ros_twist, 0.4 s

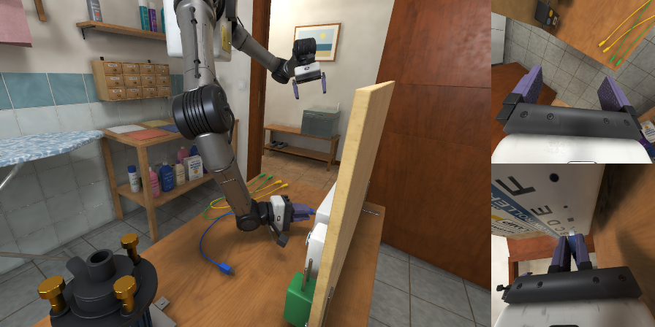R 378 -362 75, 98 20 0, 0 -1 -100, 13. L 422 -2 394, 19 -33 -92, -94 20 -27, 94. Base. Camera 232 -956 462, -6 93 -37, 100 7 3

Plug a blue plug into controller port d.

right_twist: {linear: {x: 0.010, y: -0.007, z: 0.000}, angular: {x: 0.02, y: 0.00, z: 0.00}}
right_gripper: {position: 0.000}
left_twist: {linear: {x: 0.000, y: 0.000, z: 0.000}, angular: {x: 0.00, y: 0.00, z: 0.00}}
left_gripper: {position: 0.094}
cmd_vel: {linear: {x: 0.000, y: 0.000}, angular: {z: 0.000}}
